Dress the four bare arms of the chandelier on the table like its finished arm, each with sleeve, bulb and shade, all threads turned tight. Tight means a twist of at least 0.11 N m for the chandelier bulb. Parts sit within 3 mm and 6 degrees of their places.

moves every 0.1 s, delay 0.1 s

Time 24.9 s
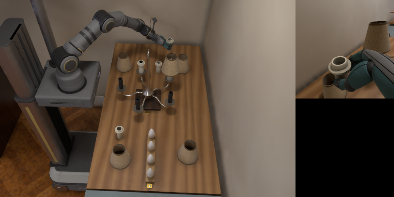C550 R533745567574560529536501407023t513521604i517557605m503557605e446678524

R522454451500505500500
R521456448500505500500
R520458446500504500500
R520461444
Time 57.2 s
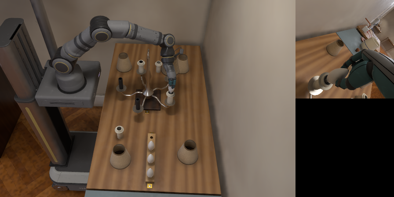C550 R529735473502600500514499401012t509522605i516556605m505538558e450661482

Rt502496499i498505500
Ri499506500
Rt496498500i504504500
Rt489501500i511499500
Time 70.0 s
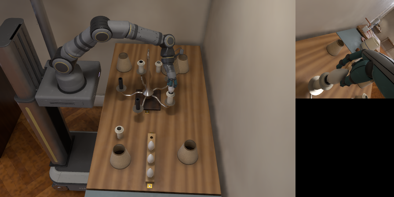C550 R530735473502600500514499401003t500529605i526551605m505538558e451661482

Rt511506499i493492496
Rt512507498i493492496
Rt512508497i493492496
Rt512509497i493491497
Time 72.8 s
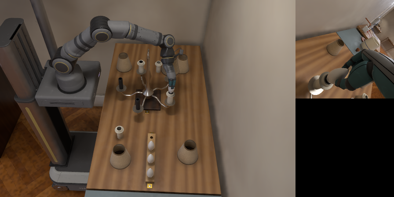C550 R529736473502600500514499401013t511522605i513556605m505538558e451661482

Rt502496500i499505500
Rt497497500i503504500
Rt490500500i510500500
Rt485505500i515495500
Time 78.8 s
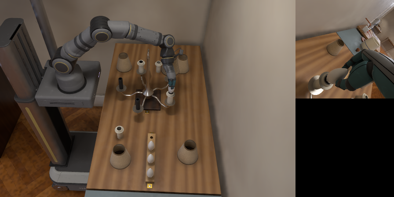C550 R529736473502600499515499401013t509522605i513557605m505538558e451661482

Rt492499500i508501500
Rt485504500i514496500
Rt485507500i515493500
Rt491509500i509492500
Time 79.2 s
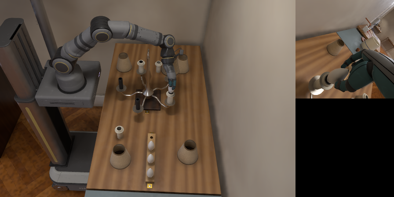C550 R530736473502600500514499401018t506519605i519561605m505538558e451661482

Rt501511500i501490499
Rt508513499i494488497
Rt510513499i493488496
Rt510507500i494491497
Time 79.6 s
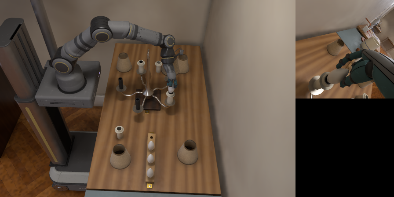C550 R530736473502600500514499401005t499528605i528552605m505538558e451661482

Ri494492497
Rt511506499i493492497
Rt512507498i493492496
Rt513507497i493492496
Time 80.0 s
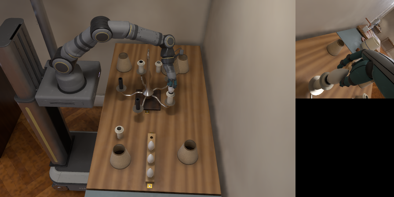C550 R530736473502600500514499401005t500528605i524553605m505538558e451661482

Rt514508497i493492496
Rt515508498i493491497
Rt515509498
hold
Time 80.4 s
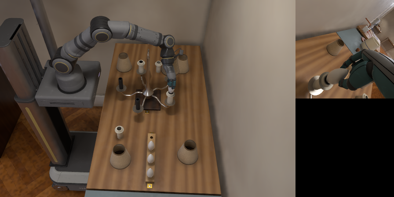C550 R529736473501600499514499401008t504526604i516555604m505538558e451661482

Rt509506499i499494499
Rt509498500i499502500
Rt509492501i498507501
hold
hold
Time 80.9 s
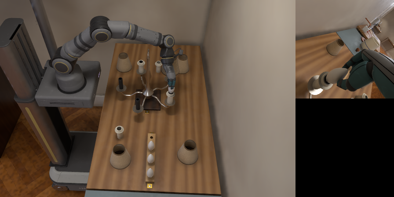C550 R529736473502600499514499401011t506524604i513556605m505538558e451661482

Rt500498500i500502500
Ri501501499
Rt500501500i500499500
Rt500499500i500500501m500499502
Ri500500501m500499505
Rm500498504
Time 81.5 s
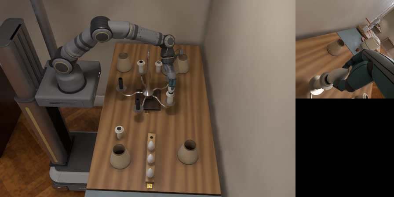C550 R530736473502600500514499401019t513518605i512562606m506537559e451661482

R500500499t500506500i501494500m500500503
R501501498500500501500i500492500
R502501498500500502500
R502501498t500502499i500497499
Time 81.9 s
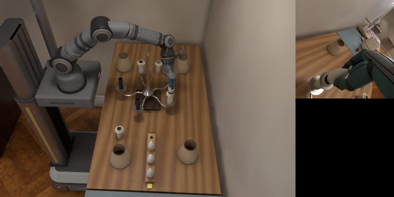C550 R530736473501600499514499401015t513520605i513557606m506537562e451661482

Rt501512497i502489497m500500499
Rt502522493i503481493m500500497
Rt503529490i504475490
Rm500500497
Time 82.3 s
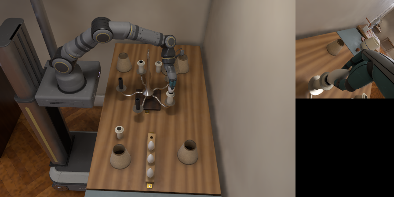C550 R530736473500600500514500401013t512521604i512555605m506537561e452662482

R501500499501502500500m500500497
R501501499501507500500t503527490
R502501499500511500500t503527490i499476489m500500497
R502501499500513500500
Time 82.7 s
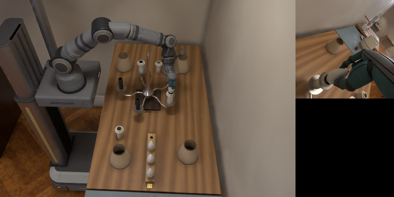C550 R529736473500600500510500400012t512521605i518554606m506537557e452663482

R502501499500514500500t505527490m500500497
R500501499500515500500
R500501499500515500500t509527490i502477490m500500498
R500501499500516500500
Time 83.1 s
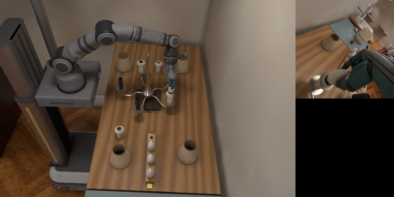C550 R530736473500600500493500400012t508521604i515554605m506537554e455666483

R500501499500516500500
R500501499500515500500t511527490i500476490m500501499
R500501499500513500500
Rt514527490
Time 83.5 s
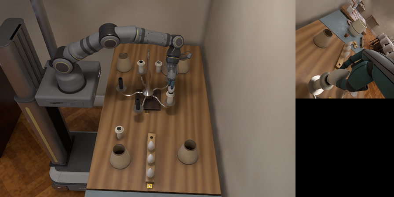C550 R530736473500600500476500403012t507522604i517554605m506538553e458671484

hold
R499501499500502500500
hold
Rt515528489i502477490
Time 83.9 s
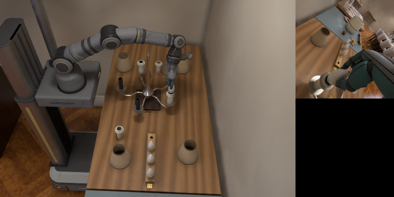C550 R530736473500600500472500404012t509521604i515554605m506538553e459673485

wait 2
R500500499t509516496i502487496
R500499499t501502500i501499500
R500495499t500499500i501501500
R499489500t500499500i501502500
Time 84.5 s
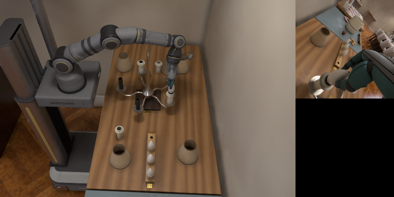C550 R530736473500600500472500404014t509520605i513554605m506538553e459673485

R499477500t501499500i501502500
R499467499t500498500i500503500
R497463492500502500500t502493500i500508500m500499503
R493464482500503500500t502489500i499513500m500500505
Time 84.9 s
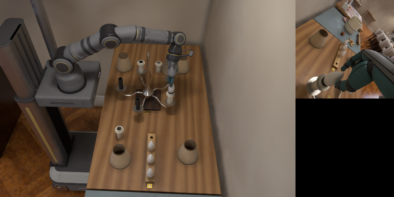C550 R530730473500600500471500404017t509519605i514557605m506538553e458671485

R488472467500504500500t503489500i499513500m500500505
R483482455500505500500t502493500m500500505
R480497445500506500500m500499504
R478510441500506500500t501499500m500499504
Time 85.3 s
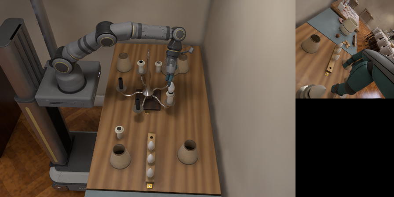C550 R527720466500600500468500405032t511509605i513569605m506538558e455666481

R478523441500506500500
R478531442500505500500
R478537445500505500500
R479540448500505500500e498502483
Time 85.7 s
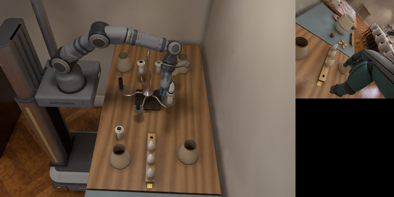C550 R520724447500600500461500408035t512507605i513572605m506537562e450662473

R479543451500505500500
R479545452500505500500
R480547454500506500500
R480547456500506500500
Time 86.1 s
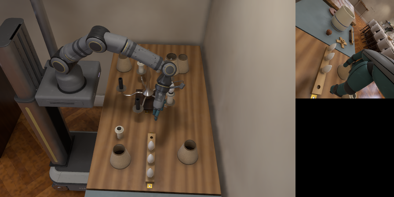C550 R512740428500600500455500411035t512507605i513572605m506537562e450663467

R483544462500505500500
R485539468499504500500
R490530478499504500500
R494522487
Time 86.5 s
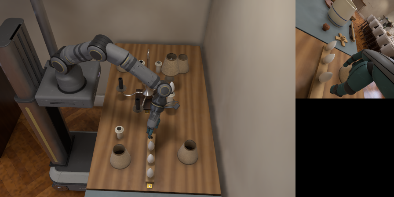C550 R506755414500600500450500413035t512507605i513572605m506537562e452669460

R497512494
hold
hold
hold
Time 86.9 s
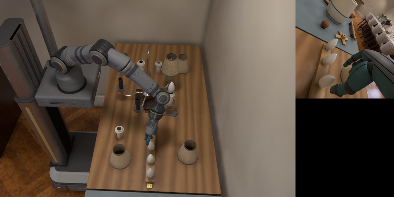C550 R504761411500600500448500415035t512507605i513572605m506537562e453673458

hold
R501508500t501504500i500495500
R501517500
R501526501t500504500i500495500
R500529501t500504500i500495500
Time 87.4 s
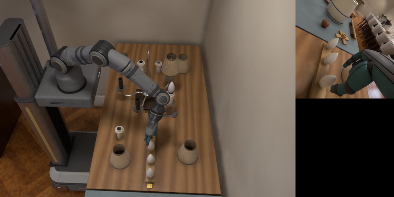C550 R504763411500600500448500415031t513509605i513568605m506537562e454674458

R500526500t500504500i500495500
R500520500t500504500i500495500
R500511500t500504500i500495500
Rt500504500i500495500
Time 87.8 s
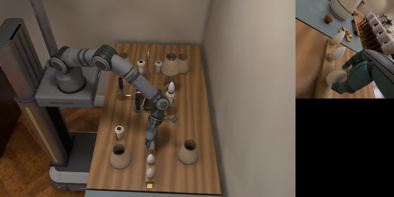C550 R505772411500600500448500415024t513513605i513563605m506537562e456679457

Rt500505500i500495500
Rt500505500i500495500
R500500500t500505500i500495500
Rt500505500i500495500
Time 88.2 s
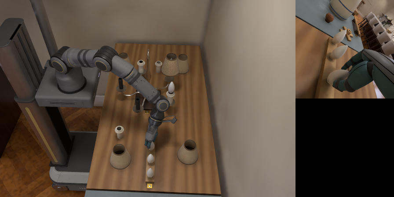C550 R504773411500600500448500415016t513518605i513557605m506537562e456680457

Rt500503499i500497499
Rt500506498i501493498m500500499
Rt500511497i501490496m500500497
Ri501489497
Rt501512497m500500497
R500499500m500500497
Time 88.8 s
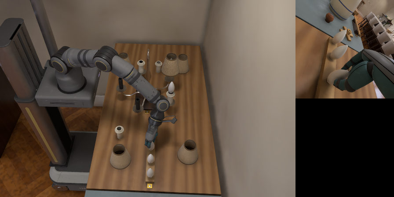C550 R504773411500600500448500415014t513520604i513555605m506537560e456680457

R500495500
R500488500t501511498i502489497m500500497
R500475500
R500463501500499500500
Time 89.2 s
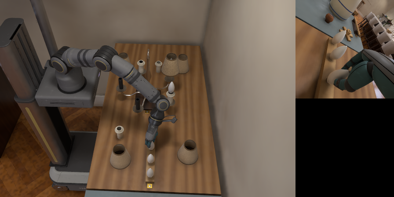C550 R504772411500600500448500415013t513521604i512555605m506537557e456679457

R502453508500495500500m500500498
R503447518500490500500
R506445530500487500500e481462521
R509447539501485500500m500501498
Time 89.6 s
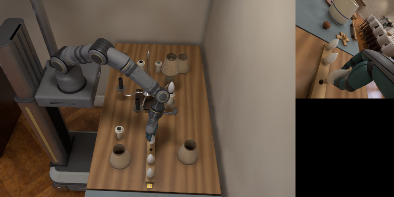C550 R505760412500600500450500413013t513521604i513555605m506537555e452670459

R511451545501485500500
R513454549500486500500
R513456551500486501500
R514458553500486501500
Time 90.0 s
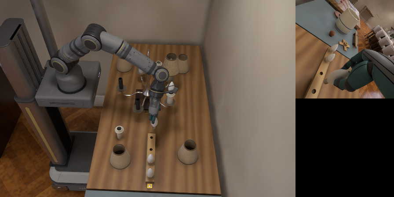C550 R508743425501600500466500406013t513521604i513555605m506538553e445659467

R515461555500486501500
R515463556500486500500
R515466557500486500500
R514468559501485500500
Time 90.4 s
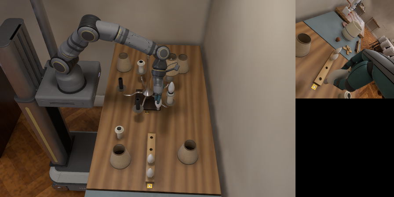C550 R513727446500600500484500401014t513521604i513555605m506538553e441653474

R514470560501485500500
R513472561500485500500
R510476562500485500500
R508479564500485500500
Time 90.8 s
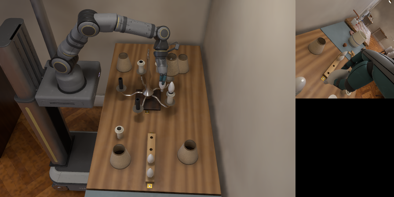C550 R517718463500600500499500400014t513521604i513555605m506538553e440652480

R505483566500484500500
R502487566500484500500
R496492567500484500500
R490498566501484500500
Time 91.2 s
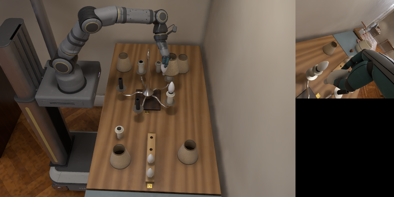C550 R520711488500600499519499402014t513521604i513555605m506538553e440652485

R483504564501484500500
R476510561501485500500
R468517556500486500500
R462522551500486500500
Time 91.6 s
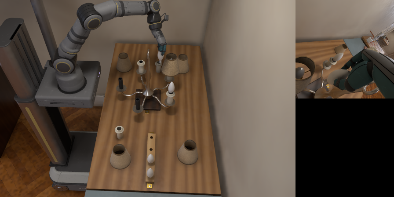C550 R516711510500600500537500407014t513521604i513555605m506538553e439651491

R457527544500486500500
R455528537500487501500
R456528529500488501500
R461526521501489501500
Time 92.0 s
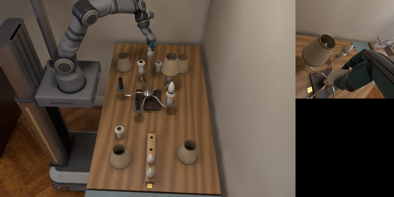C550 R502720527501600500551499414014t513521604i513555605m506538553e434649494

R472519513501491500500
R484512506501493500500
R493505502
hold
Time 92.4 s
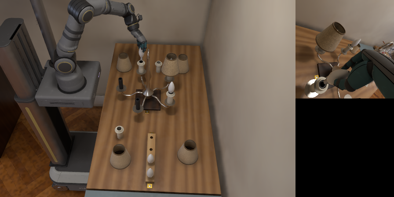C550 R491727533501600500561500421014t513521604i513555605m506538553e430647495

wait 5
R501500498
hold
hold
R501499499
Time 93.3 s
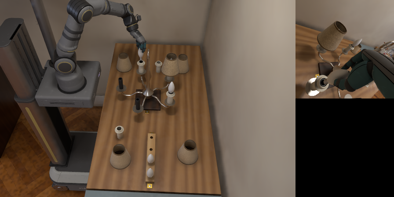C550 R491728533500600500562500422014t513521604i513555605m506538553e430646495

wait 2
R500500499
R500502499
R500504498
R500506498
R500507498
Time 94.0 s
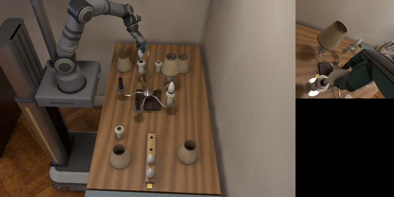C550 R491728533501600500562500422014t513521604i513555605m506538553e430647495

R500507499
R501507499
R501507499
R501507499
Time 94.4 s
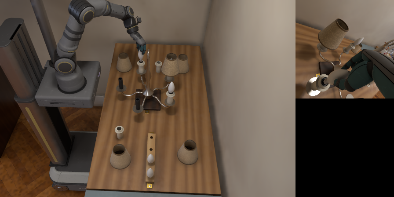C550 R491731532500600500562500421014t513521604i513555605m506538553e431647495

R500507499
R500507500
R500506500
R500506499
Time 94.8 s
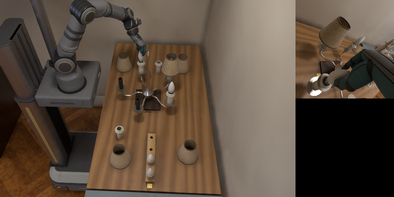C550 R491733532500600500562500422014t513521604i513555605m506538553e432648496

hold
R501499499
R501499499
hold
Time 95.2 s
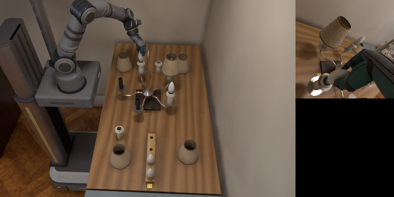C550 R491734533501600500562500422014t513520605i513555605m506538553e432648496

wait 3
Rt501511498
Rt500500499i500500499m500500501
Rt500495500i500505500m500500502
Rt496496500i503504500m500500503
Rt491499500i509502500
Rt487503500i513497500m500500502
Rt487506500i512494500
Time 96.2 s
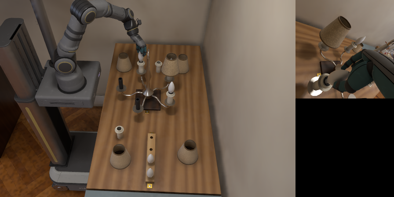C550 R491734533500600500562500421019t511516605i514558605m506538555e432648496

Rt494508500i506493500m500500502
Rt502511500i499490499
Rt509513499i494487497
Rt511510500i493489497
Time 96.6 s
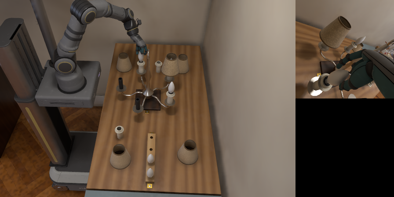C550 R491734533500600500562500421009t499523605i527551605m506538557e432648496

hold
Rt510508499i494492497
Rt511509498
Rt511510497i494491496
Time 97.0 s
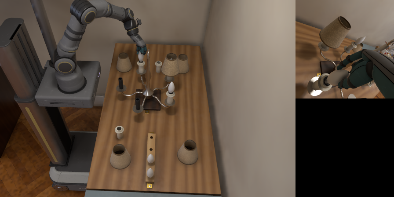C550 R491734533500600500562500422008t502523605i523550605m506538557e432648496

Rt512511497i494491496m500500501
Rt512512497i494491496
Ri495490496
Rt509514496
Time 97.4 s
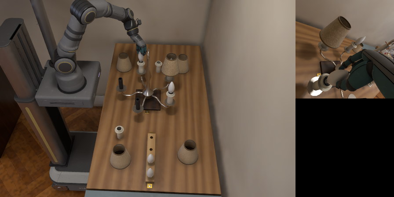C550 R491734532501600500562500422013t508520605i518553606m506538558e432648496

Rt504501499i497501500
Rt503498499i499503500
Rt502496500i499505500
Rt500497500i501504500
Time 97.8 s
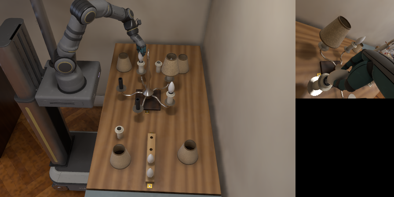C550 R491734533501600500562500422016t513518605i513556606m506538558e432648496

Rt494499500i506502500
Rt487502500i511498500
Rt485505500i514494500
R500500499t489507500i509493500
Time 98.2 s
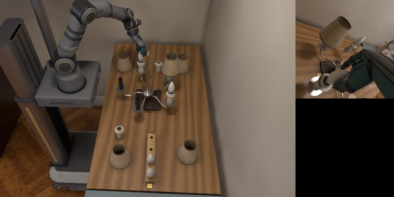C550 R491734533500600500562500422020t509516605i518559606m506538558e432648496

Rt498510500i502491499
Rt506513499i495488497
Rt509513498i493487496
Rt510509499i494491497
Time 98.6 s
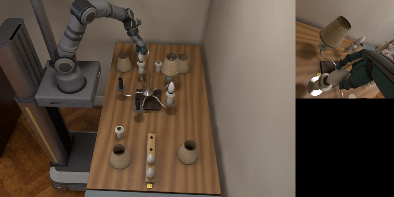C550 R491734533500600500562500421008t499523605i526551605m506538558e432648496

Rt511508499
Ri495492497
Rt511509498i494491496
Rt512510497i494491496
